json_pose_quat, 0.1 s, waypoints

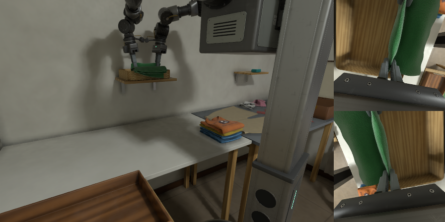R 643 -61 1193, 5 15 -99, 97 -23 2, 7. L 677 82 1194, -2 -17 -98, -97 23 -2, 8. Base. Camera -242 649 1234, 71 -64 -29, -67 -75 0
{"right": {"position": [0.643, -0.061, 1.193], "rotation": [0.042, -0.780, -0.621, -0.068], "gripper": 0.007}, "left": {"position": [0.677, 0.082, 1.194], "rotation": [0.063, 0.616, -0.783, 0.062], "gripper": 0.008}, "base": [0.000, 0.000, 0.000]}

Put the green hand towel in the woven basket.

{"right": {"position": [0.648, -0.062, 1.182], "rotation": [0.050, -0.781, -0.620, -0.059], "gripper": 0.004}, "left": {"position": [0.682, 0.082, 1.182], "rotation": [0.068, 0.617, -0.782, 0.053], "gripper": 0.005}, "base": [-0.001, 0.000, -0.001]}
